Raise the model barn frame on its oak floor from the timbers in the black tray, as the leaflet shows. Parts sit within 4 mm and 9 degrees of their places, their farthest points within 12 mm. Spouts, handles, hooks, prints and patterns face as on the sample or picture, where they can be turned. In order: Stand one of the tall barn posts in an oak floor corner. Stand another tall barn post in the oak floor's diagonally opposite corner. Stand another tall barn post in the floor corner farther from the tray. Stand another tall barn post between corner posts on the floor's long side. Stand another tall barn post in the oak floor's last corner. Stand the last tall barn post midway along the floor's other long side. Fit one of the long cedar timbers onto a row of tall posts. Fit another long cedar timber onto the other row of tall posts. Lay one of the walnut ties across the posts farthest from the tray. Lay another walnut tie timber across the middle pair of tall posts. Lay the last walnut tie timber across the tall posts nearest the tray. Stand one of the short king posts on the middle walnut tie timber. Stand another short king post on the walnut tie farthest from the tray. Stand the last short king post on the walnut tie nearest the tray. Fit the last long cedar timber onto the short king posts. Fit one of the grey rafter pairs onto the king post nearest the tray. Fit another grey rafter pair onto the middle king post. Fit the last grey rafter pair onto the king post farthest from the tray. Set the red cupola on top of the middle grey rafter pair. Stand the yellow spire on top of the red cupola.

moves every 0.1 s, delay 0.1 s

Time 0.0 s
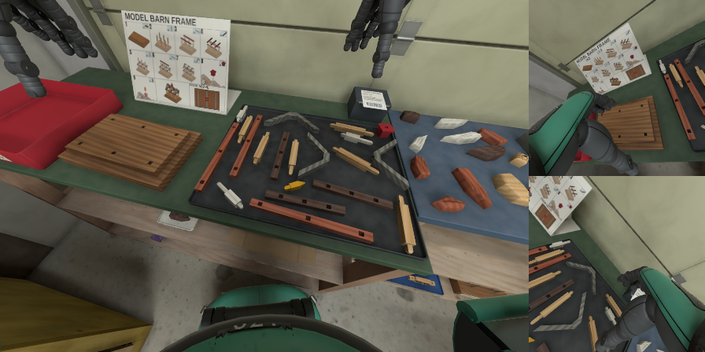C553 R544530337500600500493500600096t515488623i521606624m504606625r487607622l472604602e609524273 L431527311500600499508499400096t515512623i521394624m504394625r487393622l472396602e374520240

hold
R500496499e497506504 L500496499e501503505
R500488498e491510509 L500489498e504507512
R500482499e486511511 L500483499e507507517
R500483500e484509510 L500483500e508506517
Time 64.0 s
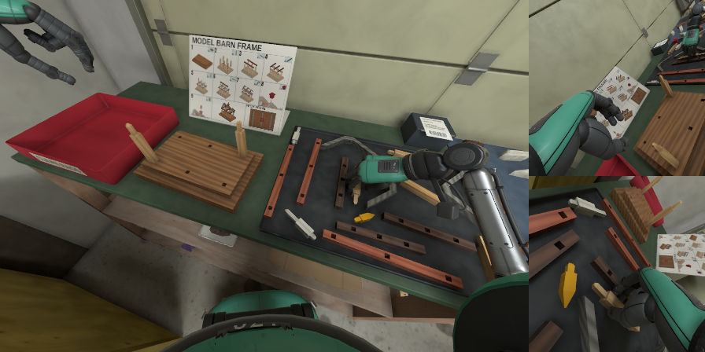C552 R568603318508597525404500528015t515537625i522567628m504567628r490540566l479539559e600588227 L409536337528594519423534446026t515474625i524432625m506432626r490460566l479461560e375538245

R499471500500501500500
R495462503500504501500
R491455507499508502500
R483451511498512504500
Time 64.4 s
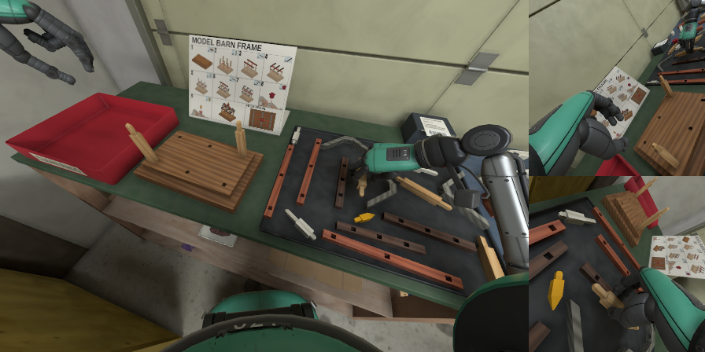C552 R567591318508597525405500530015t515537625i522567628m504567629r490540566l479539559e602586232 L409536337528594519423534446026t515474625i524432625m506432626r490460566l479461560e375538245

R476451515498517506500
R469457520497522508500e498490541
R463466523497526510500e491492541
R460476524497527511500e486496538
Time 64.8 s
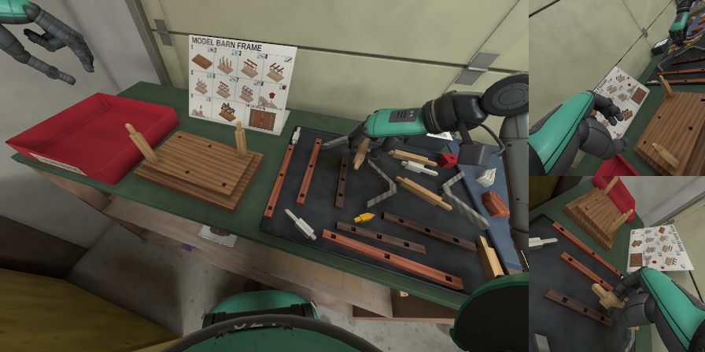C552 R558572324506598520414494551015t515538625i522567628m504567629r490540566l479539559e604580247 L409536337528594519423534446026t515474625i524432625m506432626r490460566l479461560e375538245

R459483524497528511500e481498535
R459489525497528512500
R459492525497528512500
R458496525497528512500 L500500500
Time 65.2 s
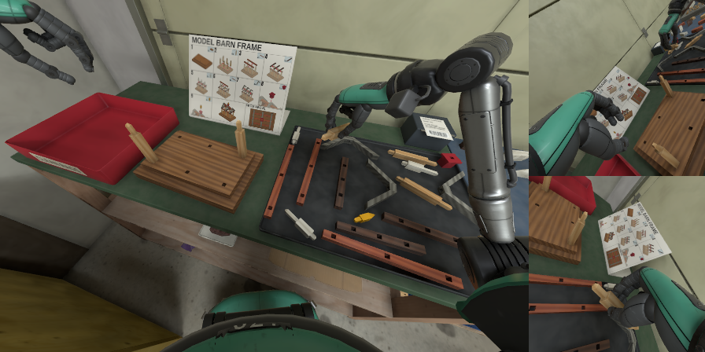C552 R542565334497599515442487580015t515538625i522567628m504567629r490540566l479539559e597578263 L409536337528594519423534446026t515474625i524432625m506432626r490460566l479461560e375538245

R457498525497528512500
R456500525497528512500
R455501524496528512500
R452501523497527514500
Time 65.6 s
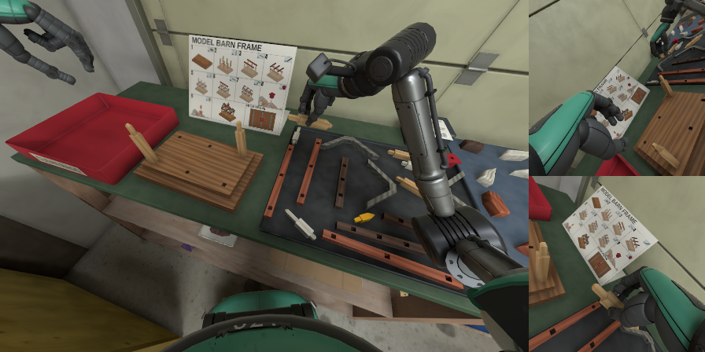C552 R524563344486598513480484597015t514538625i522567628m504567629r490540566l479539559e583579275 L409536337528594519423534446026t515474625i524432625m506432626r490460566l479461560e375538245

R449501522498525516500
R446502521499523517500
R444502519499521518500e462495512
R443503516501517519500e477489513
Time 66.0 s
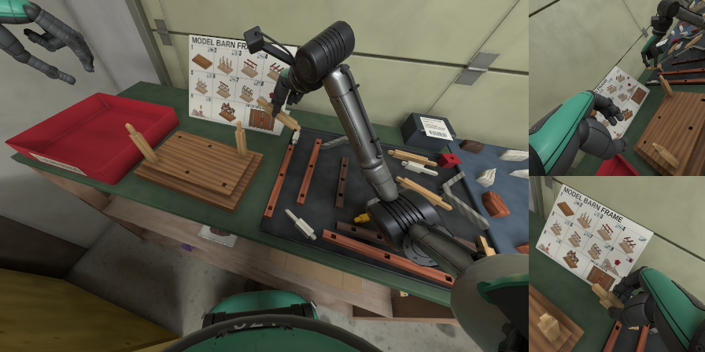C552 R504563354471594517518488598015t514538625i522567628m504567629r490540566l479539559e563579282 L409536337528594519423534446026t515474625i524432625m506432626r490460566l479461560e375538245

R444503513503513520500e486486512
R443503509504508521500e489488509
R443503507506505522500e490491507
R442505504508501522500e486501500
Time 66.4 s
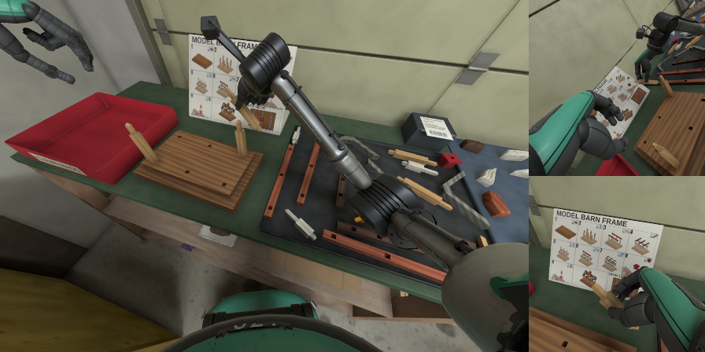C552 R480563360451583527539493592015t514538625i522567628m504567629r490540566l479539559e555573287 L409536337528594519423534446026t515474625i524432625m506432626r490460566l479461560e375538245

R441506502510498522500e479510492
R441507501510497522500e474515486
R442509501511497523500e471516484
R442514501511497523500e473512487
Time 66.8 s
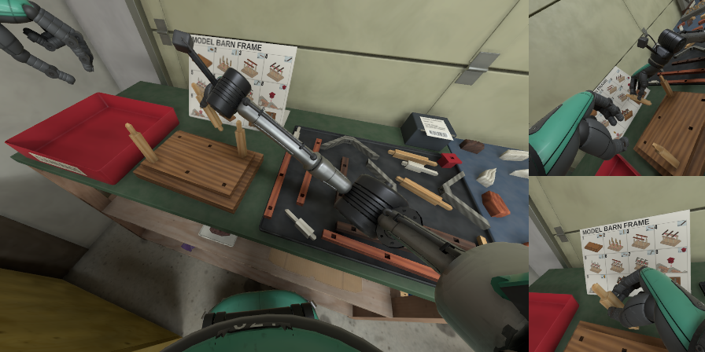C552 R456564362429560536541493591015t514538625i522567628m504567629r490540566l479539559e547575286 L409536337528594519423534446026t515474625i524432625m506432626r490460566l479461560e375538245

R444518501511497521500e475503493
R455519501508498517500e480498497
R468518501506498513500e484497497
R484513500e490500497
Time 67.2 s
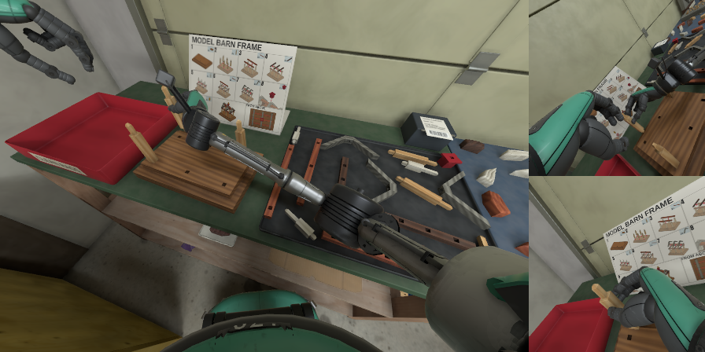C552 R434568363414533540539491592015t514538625i522567628m504567629r490540566l479539559e537576283 L409536337528594519423534446026t515474625i524432625m506432626r490460566l479461560e375538245

R494506499e496500498
hold
hold
hold
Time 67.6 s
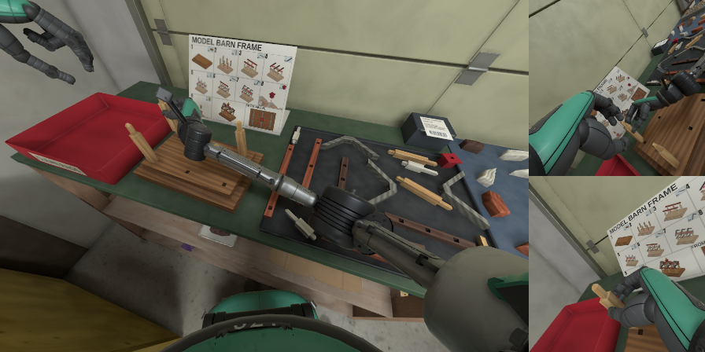C552 R429572364412527540539491592015t514538625i522567628m504567629r490540566l479539559e535576283 L409536337528594519423534446026t515474625i524432625m506432626r490460566l479461560e375538245

R500501499498503501500
R500502498497507501500e494498500
R500504498496508501500
R500504499496507500500e493495501
R499505499497505500500e496495502
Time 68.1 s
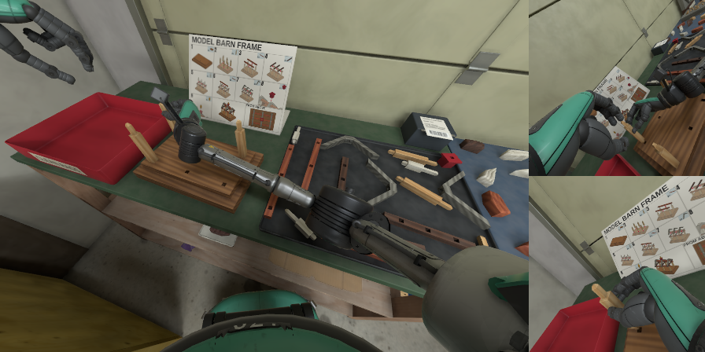C552 R429573363415527545545495589015t514538625i522567628m504567629r490540566l479539559e533576282 L409536337528594519423534446026t515474625i524432625m506432626r490460566l479461560e375538245

R500505499e500495504
R501506500e503497504
R501505500e503496504
R500505500e503496504
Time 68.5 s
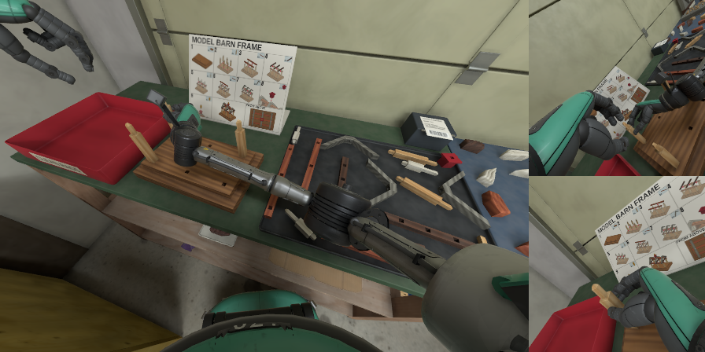C552 R429574363417528548549497587015t514538625i522567628m504567629r490540566l479539559e532574283 L409536337528594519423534446026t515474625i524432625m506432626r490460566l479461560e375538245

R500506501e502496503
Re501498502
hold
hold
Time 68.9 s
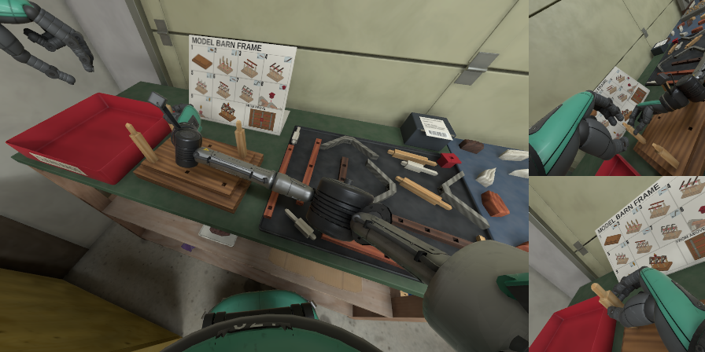C552 R429575364417527548549497587015t515538625i523567628m505568629r490540566l479539559e533572285 L409536337528594519423534446026t515474625i524432625m506432626r490460566l479461560e375539245

R500504500
R500502500500500500500e502498502
R500503500e503496504
R500504500e503495505
